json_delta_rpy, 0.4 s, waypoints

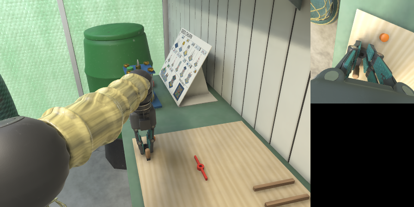R 608 -234 30, 1 0 -100, 99 -11 1, 18. Base. Camera 446 -900 555, 26 84 -47, 94 -33 -6

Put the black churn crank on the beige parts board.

{"arm": {"position": {"x": 0.1, "y": -0.2, "z": 0.4}, "rotation": {"roll": 0.0, "pitch": 0.5, "yaw": -0.1}, "grip": 0.31}, "base": {"forward": -0.1, "left": 0.0, "turn_left": 0.0}}
